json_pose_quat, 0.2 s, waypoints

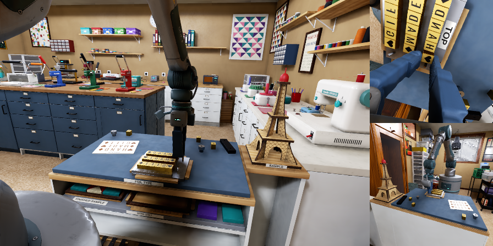R 551 -28 52, -9 -3 -100, 97 23 -10, 21. Base. Camera 11 -259 340, 89 35 -30, 38 -92 3
{"arm": {"position": [0.551, -0.028, 0.052], "rotation": [0.028, -0.620, -0.783, 0.038], "gripper": 0.021}, "base": [0.000, 0.000, 0.000]}

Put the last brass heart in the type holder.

{"arm": {"position": [0.552, -0.026, 0.050], "rotation": [0.023, -0.620, -0.784, 0.032], "gripper": 0.020}}
